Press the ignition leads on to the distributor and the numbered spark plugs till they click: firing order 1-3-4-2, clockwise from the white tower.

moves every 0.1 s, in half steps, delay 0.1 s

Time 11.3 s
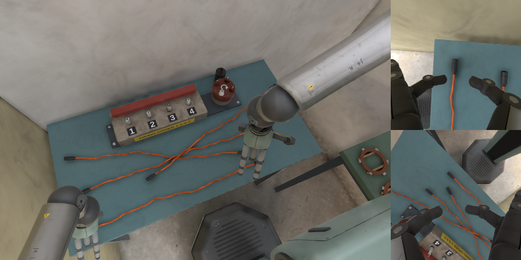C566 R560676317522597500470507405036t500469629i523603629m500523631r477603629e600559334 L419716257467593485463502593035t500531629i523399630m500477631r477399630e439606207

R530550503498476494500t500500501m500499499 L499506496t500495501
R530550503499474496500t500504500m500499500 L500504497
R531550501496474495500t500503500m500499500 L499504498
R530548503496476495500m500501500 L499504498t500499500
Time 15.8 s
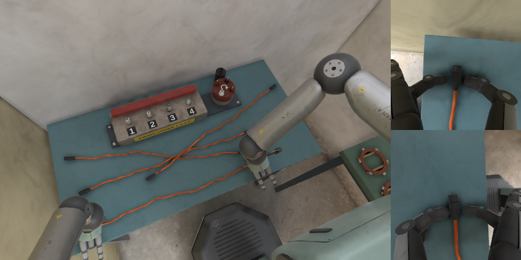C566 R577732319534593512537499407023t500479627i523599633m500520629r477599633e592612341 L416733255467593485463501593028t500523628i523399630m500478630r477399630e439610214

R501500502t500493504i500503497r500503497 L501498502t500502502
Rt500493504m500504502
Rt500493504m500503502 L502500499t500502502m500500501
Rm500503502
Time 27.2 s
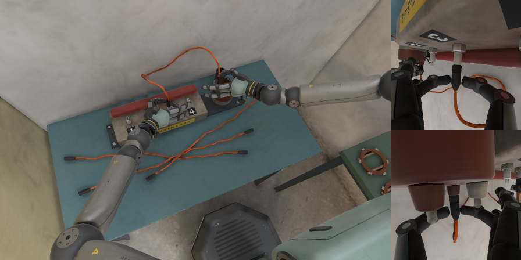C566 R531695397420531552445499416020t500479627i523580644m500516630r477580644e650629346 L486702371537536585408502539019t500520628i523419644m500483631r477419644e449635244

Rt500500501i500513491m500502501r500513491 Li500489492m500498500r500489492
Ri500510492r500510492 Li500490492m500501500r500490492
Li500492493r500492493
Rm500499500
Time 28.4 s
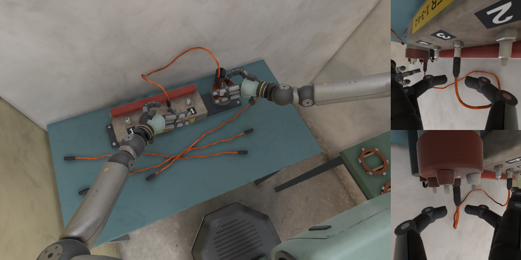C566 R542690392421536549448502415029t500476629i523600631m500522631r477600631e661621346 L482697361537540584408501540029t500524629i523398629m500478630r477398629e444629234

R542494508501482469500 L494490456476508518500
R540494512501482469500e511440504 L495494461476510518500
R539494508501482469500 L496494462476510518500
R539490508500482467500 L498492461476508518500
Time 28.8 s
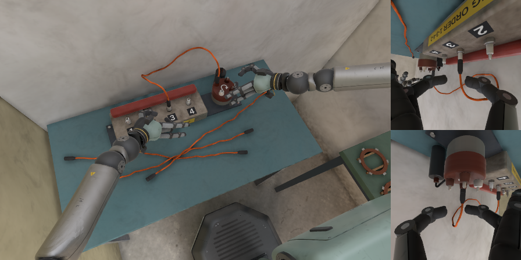C566 R552689392425553540461514409029t500476629i523600631m500522631r477600631e668609345 L480695350536558573411496546029t500524629i523398629m500478630r477398629e441620229

R540490507500482467500 L498492458476508518500
R539492505501482469500 L500494460476508518500
R538494506501482469500 L499494463476508518500
R537494509501482469500e482474506 L498494464476510518500
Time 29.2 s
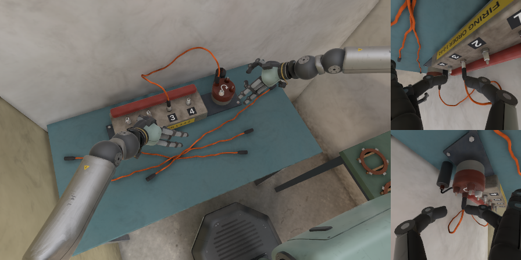C566 R561687393435569530479522405029t500476629i523600631m500522631r477600631e669599346 L479694342531574560415493552029t500524629i523398629m500478630r477398629e440614229

R539494508503482468500e484476505 L498494461476510518500
R538496506503484468500e473472508 L498496461476508518500
R540502510500484467500 L498500461477508520500
R541510514500482467500 L495506461476508518500
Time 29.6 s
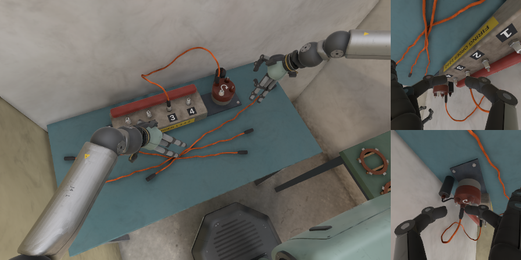C566 R570687395449583524498526404029t500476629i523600631m500522631r477600631e666592347 L478694333523587544420491559029t500524629i523398629m500478630r477398629e439610232

R545520519501482469500 L492516460476508518500e506488541
R547530522501484469500e461508512 L491522462476508518500e506490538
R548534524503484468500e460514513 L492526460476508518500e508496544
R549538521503482468500e453518514 L492528460476508518500
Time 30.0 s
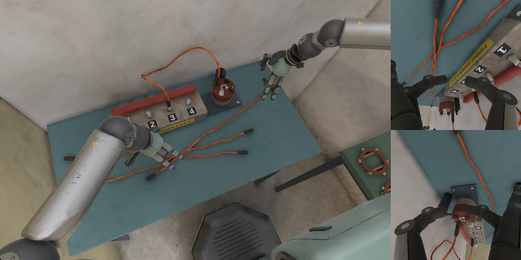C566 R579692400467593519517525405029t500476629i523600631m500522631r477600631e658589349 L476697324512596527426491566029t500524629i523398629m500478630r477398629e440608238

R547536522501482469500e451516512 L491528459477508520500
R547536522501482469500e449520512 L491530459477508520500
R547536525503482468500e450526510 L491530459476508518500
R547536522503484468500e444528510 L490530460476508518500e516496551
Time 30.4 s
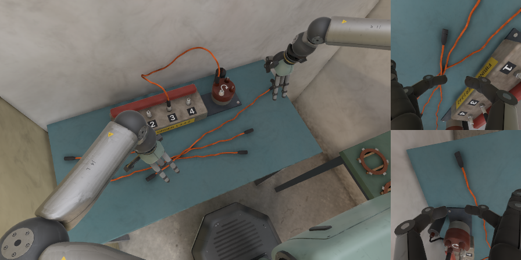C566 R590700405488598516535520408029t500476629i523600631m500522631r477600631e649593351 L473704315499600510431492572029t500524629i523398629m500478630r477398629e442608246

R547538522501484469500e445530507 L491530462476508518500e520488555
R547538522501482469500e444538505 L491532462476508518500e523488560
R542544518503482468500e440546503 L494538466476508518500e531492567
R530552513503484468500e430558498 L495546474477508520500e544498580
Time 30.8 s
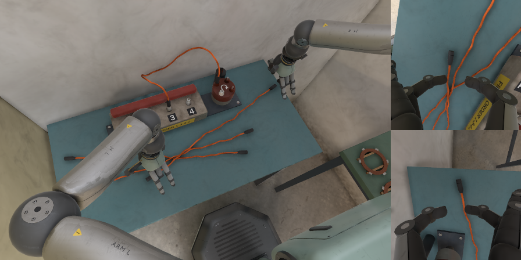C566 R601709410509598517551510414029t500476629i523600631m500522631r477600631e639599353 L470711307486599492437497577029t500524629i523398629m500478630r477398629e446606257

R518552507502486473500e432560494 L497546482481508517500e544510574
R508544501501488479500e444558490 L498542491484506512500e543510566
R503528498502492486500e461542492 L501528494490502507500e535506546
R502512496502496493500 L502510496496502505500
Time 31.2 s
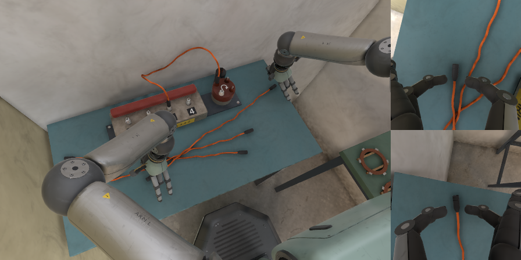C566 R606720413527594519561499421029t500476629i523600631m500522631r477600631e627610352 L469721303473594479441501581029t500524629i523398629m500478630r477398629e454607271

hold
hold
L502498499
hold
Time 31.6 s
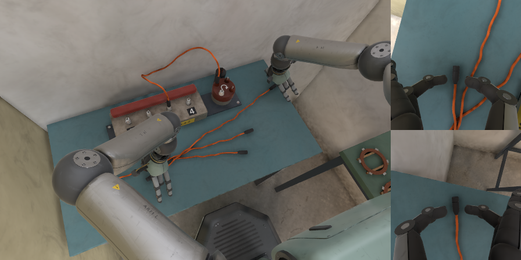C566 R606721413529593521562498422029t500476629i523600631m500522631r477600631e625612351 L469722302471593478442501582029t500524629i523398629m500478630r477398629e456607274

hold
R500500497 L500500500
hold
R502498496
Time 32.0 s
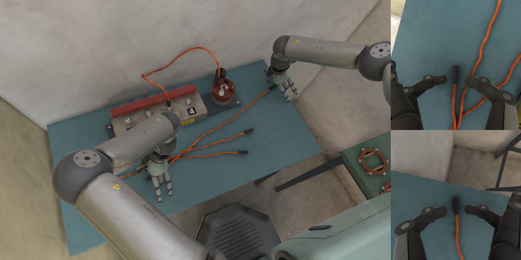C566 R606722413529593521562498422029t500476629i523600631m500522631r477600631e625613351 L469723303471593478442501582029t500524629i523398629m500478630r477398629e456607274

hold
hold
L506500495500498500500t500502500m500498500
L511500491t500505500m500494500
L513500490t500509500m500491500
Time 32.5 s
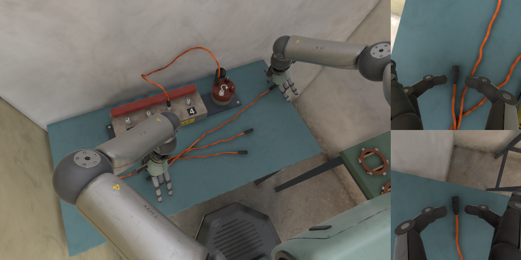C566 R606722413529593521562498422029t500476629i523600631m500522631r477600631e625613351 L469723302471593478442502581029t500525629i523398629m500478630r477398629e456607274

L513502490t500511504m500489504
L513502490t500512509m500489509
L511504491500498497500t500512513m500488513
L510506493
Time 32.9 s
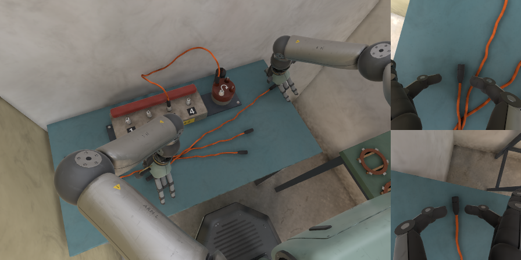C566 R606722413529593521562498422029t500476629i523600631m500522631r477600631e625613351 L472723300471593478441502581051t500535632i523398629m500466635r477398629e457608274

L510508493t500505506
L508510494
L506510495
L503510498
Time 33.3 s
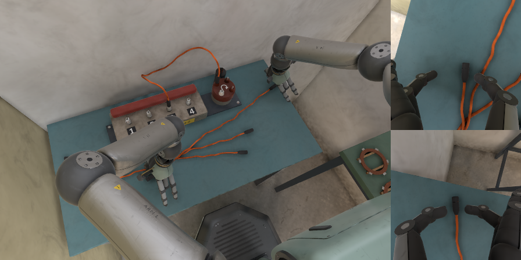C566 R606722413529593521562498422029t500476629i523600631m500522631r477600631e625613351 L474725299473594477441502580069t500544643i523398629m500458644r477398629e457610274

L502512499t500499499
L500512497
L500512497
L502510499
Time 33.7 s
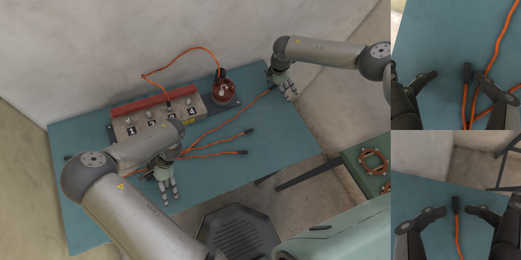C566 R606722413529593521562498422029t500476629i523600631m500522631r477600631e625613351 L474728299473593477441502580069t500544643i523398629m500458644r477398629e457611275

L503508498
L507506490500500500500
L512506483
L514506482
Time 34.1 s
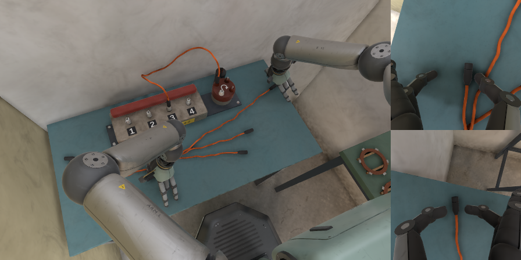C566 R606722413529593521562498422029t500476629i523600631m500522631r477600631e625613351 L475729299472593478441501580069t500545643i523398629m500458644r477398629e458612275

L514502479t500497500
L509494486t500496500m500497501
L501484494t500495500
L498484501t500497500m500499500
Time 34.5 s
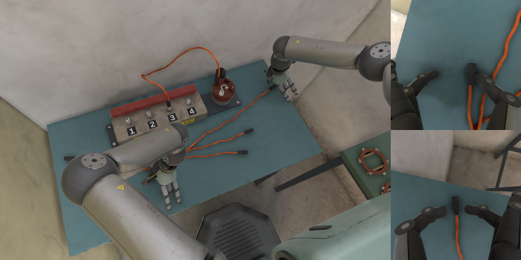C566 R606722413529593521562498422029t500476629i523600631m500522631r477600631e625613351 L477729296472593478441501581069t500546643i523398629m500458644r477398629e457612274

Lt500499500
hold
Lt500501500
hold
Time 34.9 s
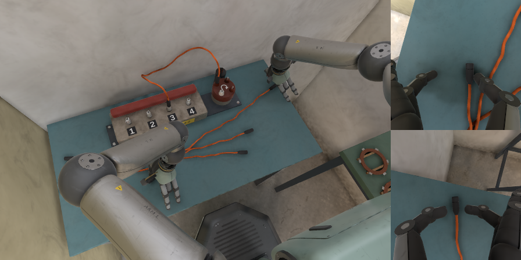C566 R606722413529593521562498422029t500476629i523600631m500522631r477600631e625613351 L476727296472593477441502580068t500544643i523398629m500458644r477398629e457611274

hold
L500498497
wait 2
R499504496 L496496501500498500500t500498497m500502498
R498508494 L492496506500496500500t500494492m500505493
R498510494e494524495 L492496509500494500500t500491488m500508489
R498510494e498528494 L490498507500494500500t500490489m500510489
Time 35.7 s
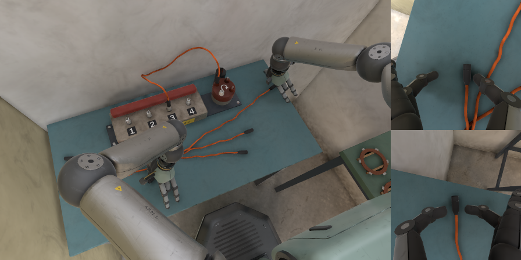C566 R605723412529593521562498422029t500476629i523600631m500522631r477600631e625613351 L475727297473593477439502579060t500540638i523398629m500462640r477398629e457611274

R501512494e491520494 L490500507500494500500t500491492m500510492
R499512496 L492502509500496500500m500510496
R498510497 L492506506501496502500m500508499
R499512496 L494508505501496502500t500498501
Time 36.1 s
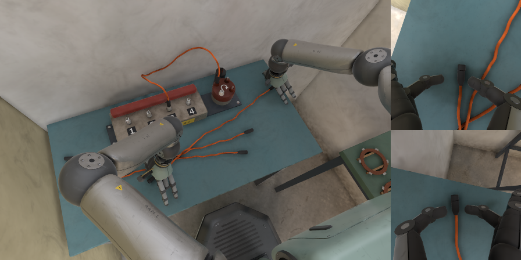C566 R605726412529593521562498422029t500476629i523600631m500522631r477600631e624617350 L473727300474593476436502577037t500529628i523398629m500474631r477398629e457611274

R502512496 L497510502t500496502m500503500
R502510496 L498512501t500494501m500501499
R503510498 L500514500t500491499i500502502m500506497r500502502
R502512496 L500514500500498500500t500498500i500499500m500501500r500499500
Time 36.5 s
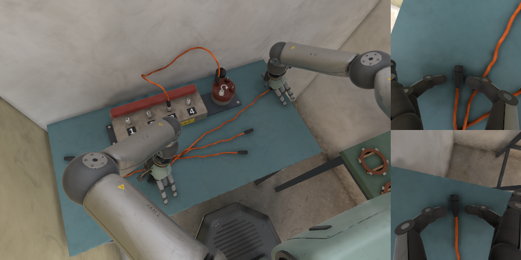C566 R605729412529593521562498422029t500476629i523600631m500522631r477600631e623619350 L472730300474593475435502576030t500525629i523398629m500478630r477398629e458613275

R500512497 L499512498t500499499i500500501m500504499r500500501
R500510497 L500512497t500502501i500499500m500498502r500499500
R500508497r500502498 L500510497m500498501
R502508496 L503508498
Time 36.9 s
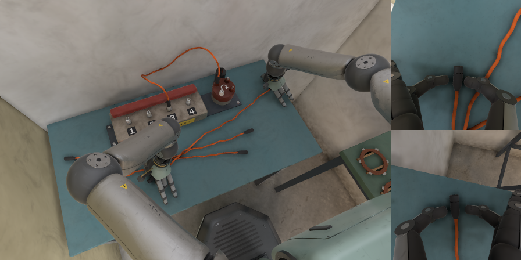C566 R605731412529593520562498422029t500476629i523600631m500522631r477602630e621621349 L472733300474593475434502575025t500523628i523398629m500480630r477395627e458615275

R502506496 L503508498r500502502
Rr500499501 Lr500503503
Lm500498500
Rr500499500 Lm500498501r500505504
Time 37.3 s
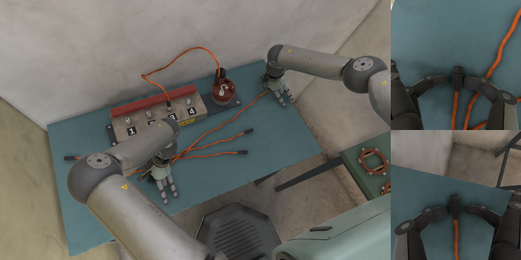C566 R605732412530593520562497422029t500476629i523600631m500522631r477602629e620622348 L472733301475593475434502575026t500523628i523398629m500479630r477395627e459615275

Lt500502502
R500510497r500499500 Lr500505504
R500514497r500499500
Rr500498501
Rr500498500 Lt500502502m500498501
